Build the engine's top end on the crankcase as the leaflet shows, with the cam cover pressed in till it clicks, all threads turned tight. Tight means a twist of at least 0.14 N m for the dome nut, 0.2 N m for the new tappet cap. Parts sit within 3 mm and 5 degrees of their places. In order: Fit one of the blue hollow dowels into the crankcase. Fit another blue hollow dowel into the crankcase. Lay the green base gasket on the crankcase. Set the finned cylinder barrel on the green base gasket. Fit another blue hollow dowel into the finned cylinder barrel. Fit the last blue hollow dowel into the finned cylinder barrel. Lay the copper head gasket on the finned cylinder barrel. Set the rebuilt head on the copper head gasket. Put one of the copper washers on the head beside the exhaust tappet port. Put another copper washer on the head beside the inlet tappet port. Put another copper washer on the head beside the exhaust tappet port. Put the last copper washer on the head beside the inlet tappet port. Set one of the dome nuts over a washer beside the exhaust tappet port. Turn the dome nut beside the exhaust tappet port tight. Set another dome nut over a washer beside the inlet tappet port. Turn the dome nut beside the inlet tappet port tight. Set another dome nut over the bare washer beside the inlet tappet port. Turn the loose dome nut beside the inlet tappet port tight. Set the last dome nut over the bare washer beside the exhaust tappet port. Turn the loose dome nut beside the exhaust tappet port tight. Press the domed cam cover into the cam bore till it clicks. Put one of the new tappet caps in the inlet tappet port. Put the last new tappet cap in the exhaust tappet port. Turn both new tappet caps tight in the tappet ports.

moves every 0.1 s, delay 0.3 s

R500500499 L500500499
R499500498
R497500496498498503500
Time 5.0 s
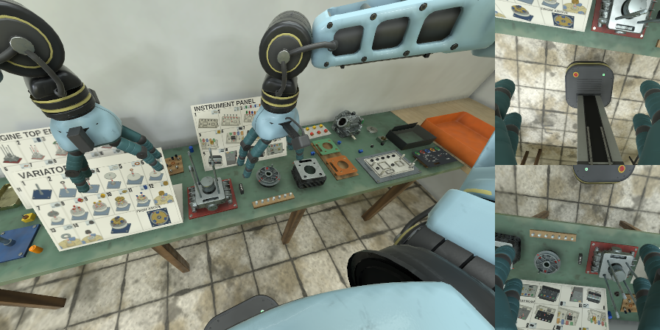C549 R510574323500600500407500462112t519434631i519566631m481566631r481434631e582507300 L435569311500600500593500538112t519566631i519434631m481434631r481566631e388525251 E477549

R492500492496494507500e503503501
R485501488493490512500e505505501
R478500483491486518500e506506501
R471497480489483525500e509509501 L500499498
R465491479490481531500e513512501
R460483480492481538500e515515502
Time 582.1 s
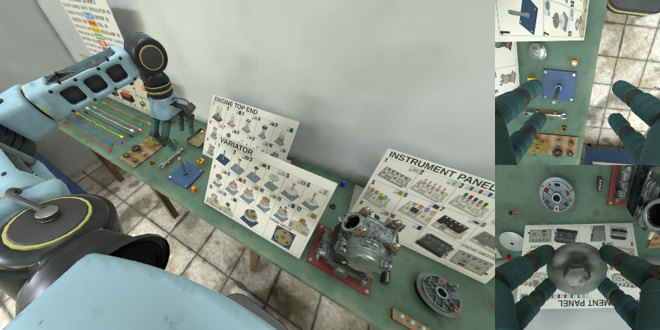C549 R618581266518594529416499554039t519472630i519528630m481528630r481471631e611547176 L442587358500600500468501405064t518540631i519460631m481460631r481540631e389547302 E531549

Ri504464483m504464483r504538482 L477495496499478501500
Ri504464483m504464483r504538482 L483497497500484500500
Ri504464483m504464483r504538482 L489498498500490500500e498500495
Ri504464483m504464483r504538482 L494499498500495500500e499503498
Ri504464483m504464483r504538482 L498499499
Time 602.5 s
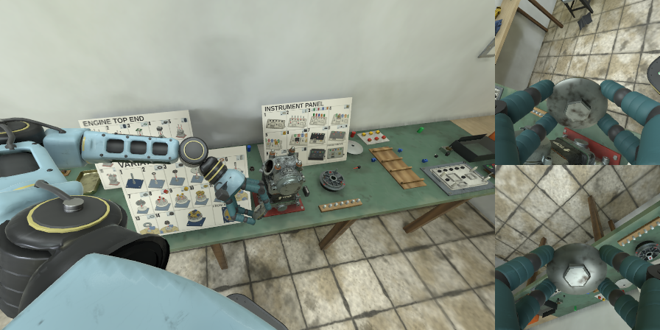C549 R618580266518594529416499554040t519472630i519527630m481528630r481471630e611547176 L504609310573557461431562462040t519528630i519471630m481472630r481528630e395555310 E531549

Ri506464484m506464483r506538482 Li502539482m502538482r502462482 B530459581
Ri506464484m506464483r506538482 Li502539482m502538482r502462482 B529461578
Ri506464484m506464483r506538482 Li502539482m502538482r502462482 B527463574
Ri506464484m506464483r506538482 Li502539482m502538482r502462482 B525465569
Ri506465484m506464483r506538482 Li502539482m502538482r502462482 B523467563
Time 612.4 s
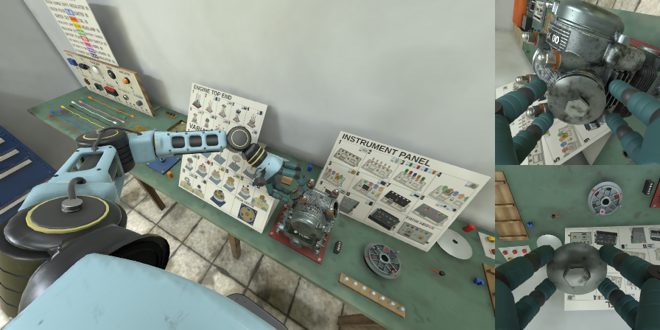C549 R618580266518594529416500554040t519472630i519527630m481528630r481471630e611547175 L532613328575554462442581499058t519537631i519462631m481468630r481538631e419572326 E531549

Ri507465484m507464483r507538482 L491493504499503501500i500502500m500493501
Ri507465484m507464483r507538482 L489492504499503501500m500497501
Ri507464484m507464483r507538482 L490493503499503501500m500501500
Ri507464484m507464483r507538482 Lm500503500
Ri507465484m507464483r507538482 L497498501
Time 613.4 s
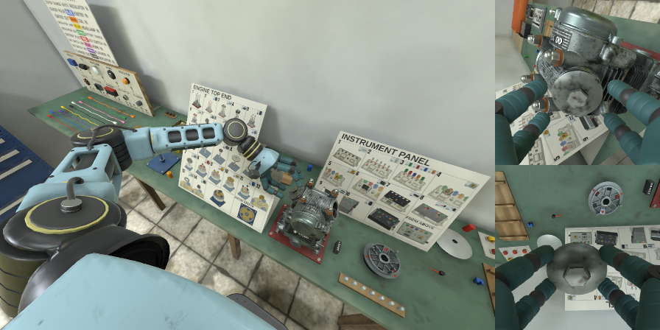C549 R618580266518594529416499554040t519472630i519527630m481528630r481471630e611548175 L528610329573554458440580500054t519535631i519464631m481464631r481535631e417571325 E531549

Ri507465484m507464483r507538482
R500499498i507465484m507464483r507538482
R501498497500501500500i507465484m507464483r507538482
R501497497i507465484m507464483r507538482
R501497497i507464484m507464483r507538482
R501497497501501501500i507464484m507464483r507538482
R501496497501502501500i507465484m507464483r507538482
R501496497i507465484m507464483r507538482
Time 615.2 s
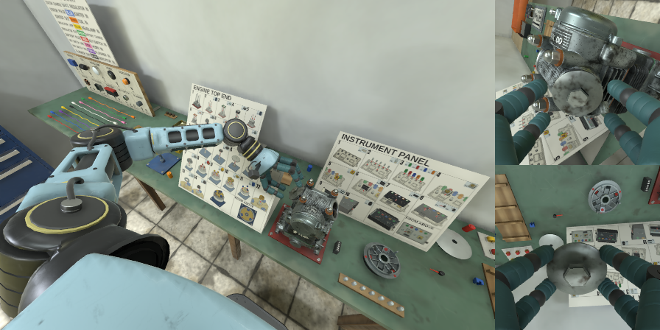C549 R619577265517594529417497556040t519472630i519527630m481528630r481471630e610548175 L528610329573554458440580500054t519535631i519464631m481464631r481535631e417571325 E531549

R499494501499499499500i507464484m507464483r507538482e505513510
R500494499i507465484m507464483r507538482e507525511 Le500498500
R501493497500500500500i507465484m507464483r507538482e507527509
Ri507465484m507464483r507538482e504517502 Le501494501
R509494489i507465484m507464483r507538482e499510496
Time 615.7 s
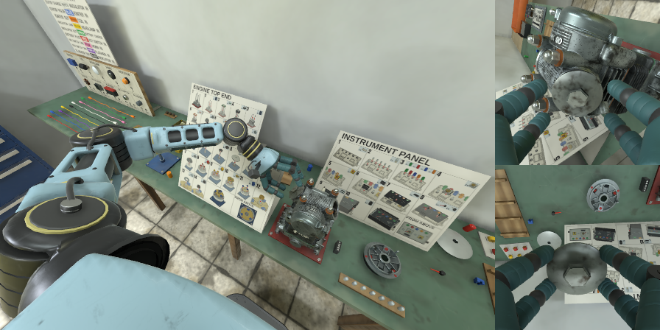C549 R617574267517594529415499553040t519472630i519527630m481528630r481471630e610539176 L528609329573554458440580500054t519535631i519464631m481464631r481535631e417570326 E531549

R506498491500503499500i507465484m507464483r507538482e498504496
Ri507465484m507464483r507538482e499496500
Ri507465484m507464483r507538482e499495501
Ri507465484m507464483r507538482e498494499
Ri507465484m507464483r507538482e497489496
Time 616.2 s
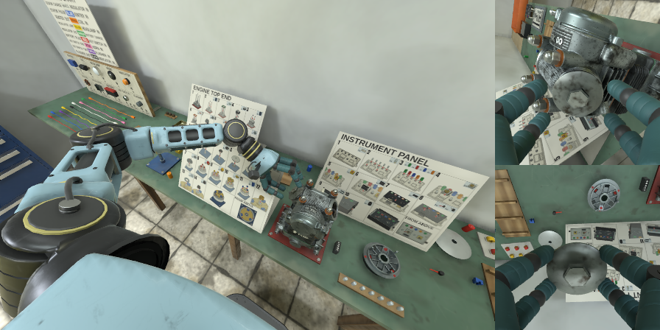C549 R618574266517594529416499554040t519472630i519527630m481528630r481471630e611546177 L528610330573554458440580500054t519535631i519464631m481464631r481535631e417570326 E531549

R499499498i507465484m507464483r507538482e494479494
Ri507465484m507464483r507538482
Ri507465484m507464483r507538482
R499500498i507465484m507464483r507538482
R498502499500497502500i507465484m507464483r507538482
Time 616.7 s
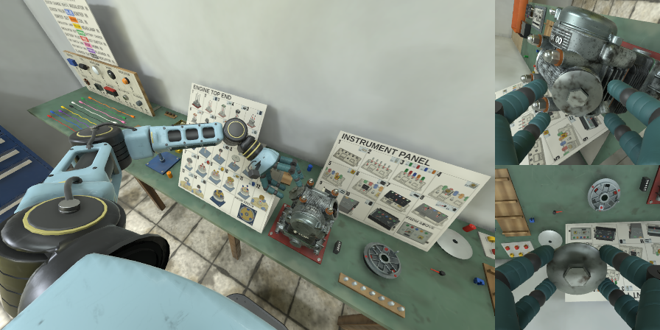C549 R618573266518594529415499553040t519472630i519527630m481528630r481471630e610542176 L528610329572554458440580500054t519535631i519464631m481464631r481535631e417570326 E531549

R495505498501494504500i507465484m507464483r507538482
R491510496501489507500i507465484m507464483r507538482
R488514494502484510500i507465484m507464483r507538482
R485518492504480513500i507465484m507464483r507538482
R483521491505477515500i507465484m507464483r507538482
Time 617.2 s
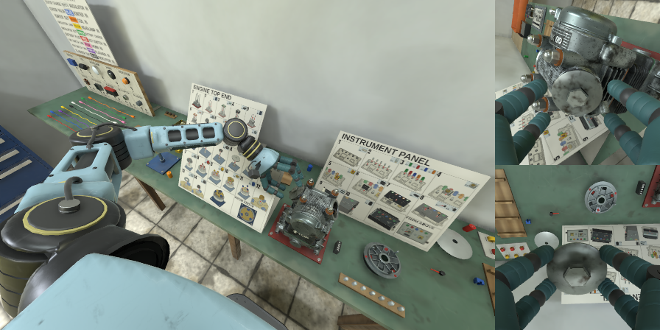C549 R617575265512595531412495548040t519472630i519527630m481528630r481471630e610544175 L528610329573554458440580500054t519535631i519464631m481464631r481535631e417570326 E531549

R481523491507475515500i507465484m507464483r507538482
R480524492508474515500i507465484m507464483r507538482
R479523496510476515500i507465484m507464483r507538482
R478522502511478514500i507465484m507464483r507538482
R476520513512480513500i507465484m507464483r507538482e494519504
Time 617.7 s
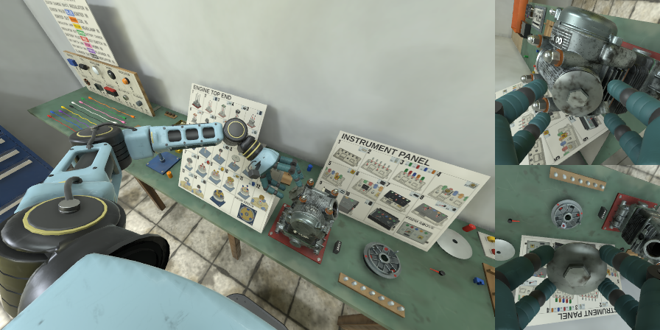C549 R610583263483591537405475518040t519472630i519527630m481528630r481471630e609565175 L528610329572554458440580500054t519535631i519464631m481464631r481535631e417570326 E531549

R473517524512482512500i507465484m507464483r507538482
R471515535511484510500i507465484m507464483r507538482
R469513542511486509500i507465484m507464483r507538482
R469512546512488509500i507465484m507464483r507538482
R468511548513489509500i507465484m507464483r507538482
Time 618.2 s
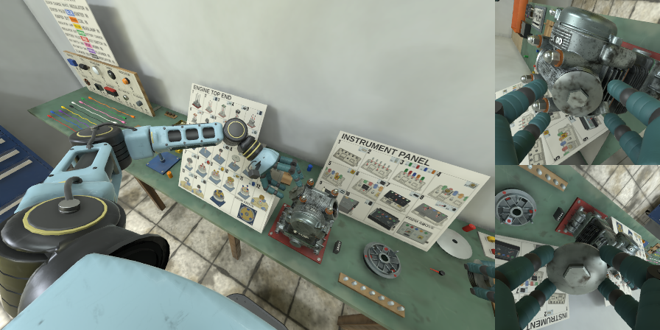C549 R597593270450576541413455478040t519472630i519527630m481528630r481471630e606579179 L528610330572554458440580500054t519535631i519464631m481464631r481535631e417570326 E531549

R467511548513490508500i507465484m507464483r507538482
R467512547513490507500i507465484m507464483r507538482
R468513542511492506500i507465484m507464483r507538482
R469514537509494505500i507465484m507464483r507538482
R471516529506497504500i507465484m507464483r507538482
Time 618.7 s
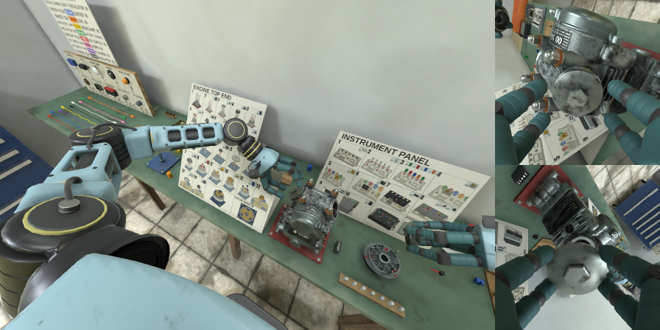C549 R584597289434562542425451456040t519472630i519527630m481528630r481471630e606587193 L528610329572554458440580500054t519535631i519464631m481464631r481535631e417570326 E531549

R473516522504499502500i507465484m507464483r507538482
R477516516i507465484m507464483r507538482
R480514511i507465484m507464483r507538482
R485511507i507465484m507464483r507538482
R490507504i507465484m507464483r507538482
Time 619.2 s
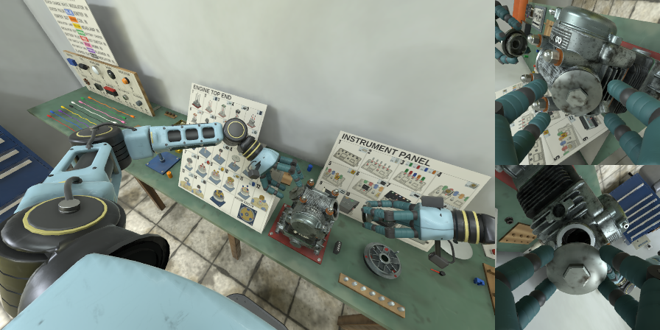C549 R571604304427553543433451445040t519472630i519527630m481528630r481471630e600597207 L528610329573554458440580500054t519535631i519464631m481464631r481535631e417570325 E531549

R495503502i507465484m507464483r507538482
Ri507465484m507464483r507538482
Ri507465484m507464483r507538482
Ri507465484m507464483r507538482
Ri507465484m507464483r507538482
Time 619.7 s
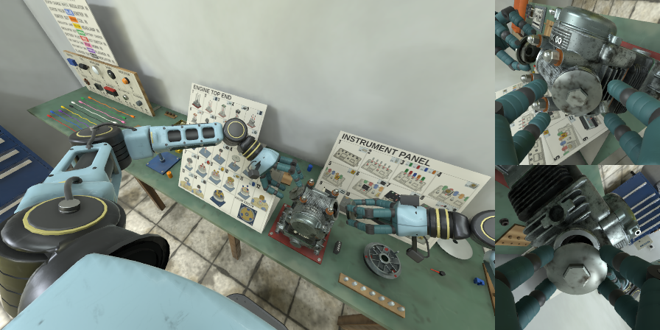C549 R566608307427553543432451445040t519472630i519527630m481528630r481471630e598599209 L528610329573554458440580500054t519535631i519464631m481464631r481535631e417570325 E531549

Ri507465484m507464483r507538482
R498501500i507465484m507464483r507538482
R495503501i507465484m507464483r507538482
R492505503i507465484m507464483r507538482
R490507504i507465484m507464483r507538482
R490507505i507465484m507464483r507538482
R490507504500500499500i507465484m507464483r507538482
R491506504i507465484m507464483r507538482
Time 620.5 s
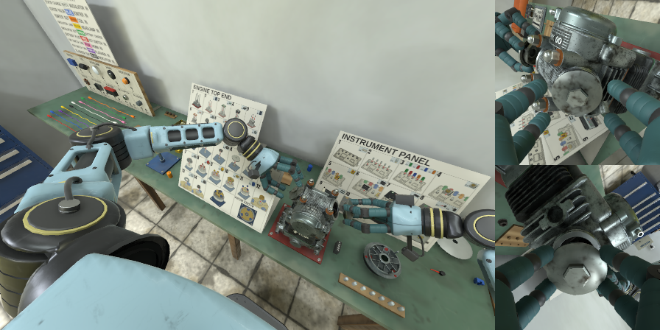C549 R564610308427553543432451445040t519472630i519527630m481528630r481471630e597600210 L528610329573554458440580500054t519535631i519464631m481464631r481535631e417570325 E531549

R493505503i507465484m507464483r507538482
R495503502i507465484m507464483r507538482
R497502500i507465484m507464483r507538482
Ri507464484m507464483r507538482
R499500499i507464484m507464483r507538482
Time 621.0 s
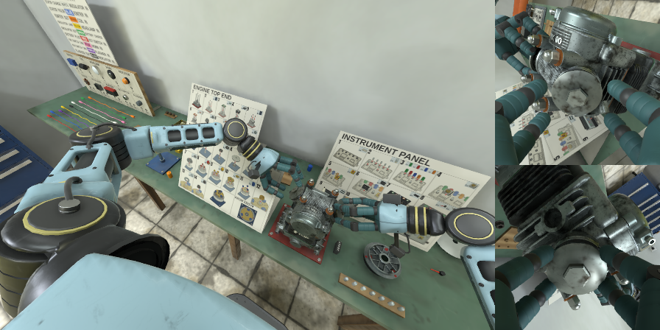C549 R561613310428554543432452445040t519472630i519527630m481528630r481471630e595601212 L528610329573554458440580500054t519535631i519464631m481464631r481535631e417570325 E531549

Ri507464484m507464483r507538482
Ri507464484m507464483r507538482
Ri507464484m507464483r507538482
Ri507464484m507464483r507538482
R499500500i507464484m507464483r507538482
Ri507464484m507464483r507538482
Ri507464484m507464483r507538482
Ri507464484m507464483r507538482
Ri507464484m507464483r507538482
Ri507464484m507464483r507538482
Ri507464484m507464483r507538482
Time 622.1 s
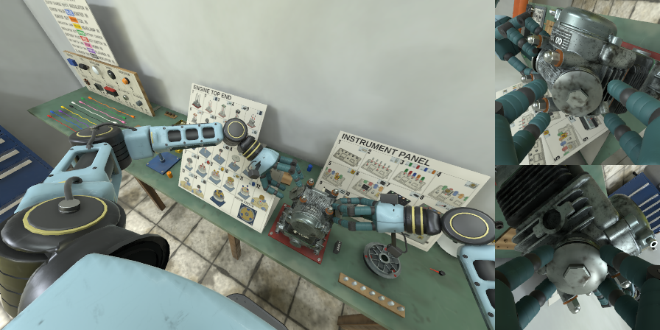C549 R560613311428554543431452445040t519472630i519527630m481528630r481471630e595602212 L528610329573554458440580500054t519535631i519464631m481464631r481535631e417570326 E531549

R499500500499500501500i507464484m507464483r507538482
R499500500496503503500i507464484m507464483r507538482
R499500500492506505500i507464484m507464483r507538482
R499500500488510507500i507464484m507464483r507538482
R499500500485511509500i507464484m507464483r507538482
R499500500484512510500i507464484m507464483r507538482
R499500500485512510500i507464484m507464483r507538482
R500500500488510508500i507464484m507464483r507538482
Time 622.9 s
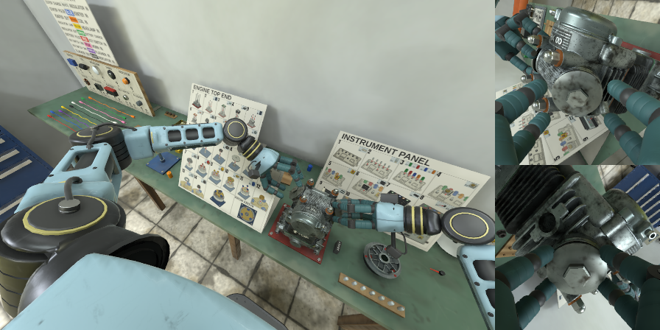C549 R560613311428554544431442456040t519472630i519527630m481528630r481471630e595601212 L528610329573554458440580500054t519535631i519464631m481464631r481535631e417570326 E531549

R501499499491507505500i507464484m507464483r507538482
R501498499495504503500i507465484m507463483r507538482
R502498499i507465484m507464482r507538482
R502498499499501501500i507465485m507464483r507538482
Ri507465485m507464483r507538482
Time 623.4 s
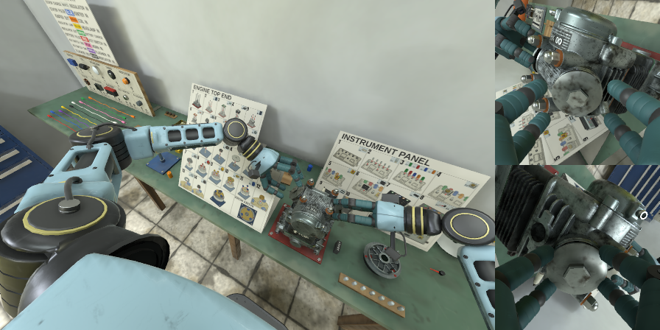C549 R560613311428554544434428478039t519472630i519527630m481528630r481471630e595602212 L528610329573554458440580500054t519535631i519464631m481464631r481535631e417570326 E531549

Ri507465485m507464483r507538482
Ri507465485m507464483r507538482
Ri507465485m507464483r507538482
Rt499515497i505474491m505473490r505529490
Rt500504499i502492498m502492498r502509498
Rt500499500i500501500m500501500r500499500
Rt500497500i500504500m500503500r500497500
Rt500496500i500505500m500504500r500496500
hold
Rm500502500
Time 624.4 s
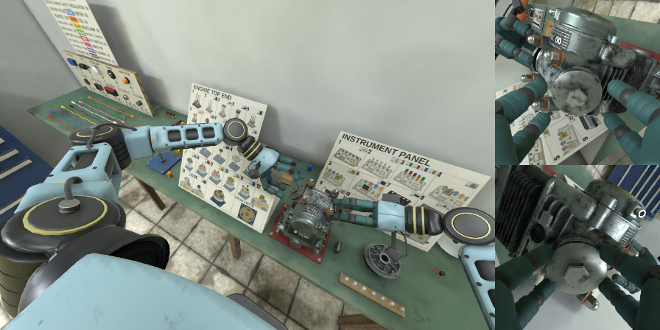C549 R561613310428554543434428480042t519470631i519528630m481530631r481469631e596601212 L528610329573554458440580500054t519535631i519464631m481464631r481535631e417570326 E531549

Ri500502500r500499500
R499499498
R501498497
R504497496
R507494494i500502501m500501500
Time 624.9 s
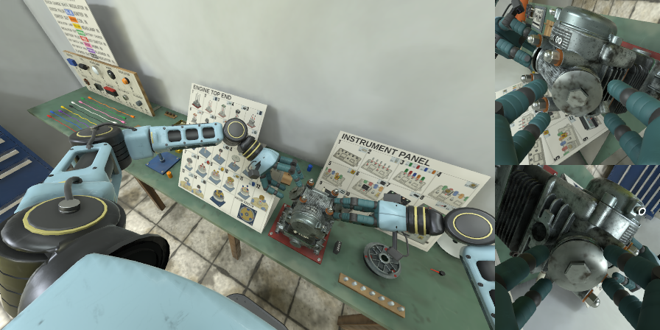C549 R561613310428554544434427480049t519466631i519532630m481533631r481466631e596601212 L528610329573554458440580500054t519535631i519464631m481464631r481535631e417570325 E531549

R510493493499499500500t500499500i500502501
R509493494m500502500
R507495495
R504497497
hold
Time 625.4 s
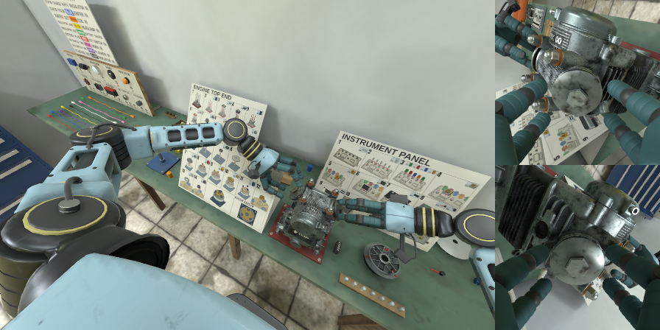C549 R564611308428554543434427480052t519466631i519534631m481533631r481466631e597600211 L528610329573554458440580500054t519535631i519464631m481464631r481535631e417570325 E531549

hold
hold
R499500499502499498500t500507500i500493500m500493500r500507500 L499499499498499501500t500493500i500507500m500507500r500493500
R499500499503497498500t500512500i500488500m500488500r500512500 L498498500497498502500t500488500i500512500m500512500r500488500
R499500499504497497500i500488500 L497497501495496503500t500488500i500512500m500512500r500488500
R499499499505496497500t500511500i500488500m500489500r500512500 L496497501493495504500t500488500i500512500m500513500r500488500
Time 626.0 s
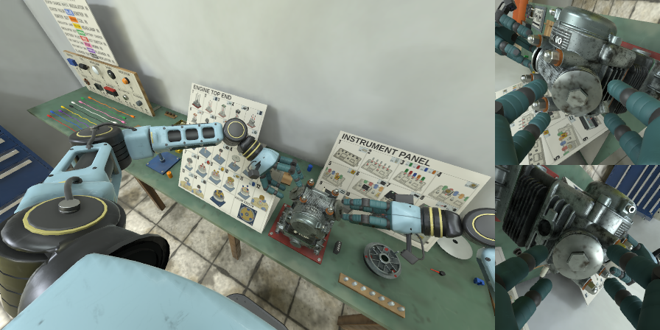C549 R565610308427554543434427480053t519466631i519535631m481535631r481466631e598600210 L528610329573554458440580499054t519535631i519464631m481464631r481535631e417570325 E531549

R499499499505496497500t500511500i500488500m500489500r500511500 L496497501493494506500t500489500i500513500m500513500r500487500
R500499499505496497500t500503500i500494499m500494499r500505499 L497496502493493507500t500495499i500508498m500509498r500492498
R500500499505497497500t500515494i500476490m500476490r500523490 L498496502494493509500t500483493i500526489m500526489r500474489
R500500499505497497500t500503500i500497500m500496500r500504500 L499497502496494510500t500495499i500507498m500508498r500493498
R499500499505497497500 L500497502499494512500t500484493i500523489m500523488r500478489
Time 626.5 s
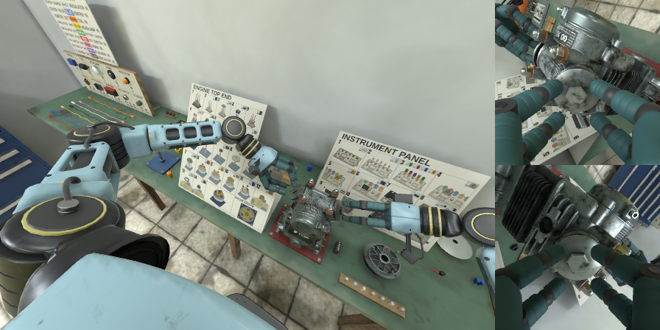C549 R565610308427554542433432472020t519483631i519518631m481519631r481482631e598600211 L526609330572555458435575488020t519518631i519481631m481482632r481519631e416569325 E531549

R499499499507494496500t500506498i500490496m500491497r500509497 L502498503501495513500t500506503i500492504m500494504r500507504
R499500499520485489500t500498501i500503502m500504502r500496502 L503498503502495514500m500492504r500507504
R498501500535474480500i500504502m500503502r500496502 L503498503502495514500i500490505
R498502500546466474500 L503498502503495514500t500503502m500494502
R497501500549464472500m500504502 L503498502503495514500
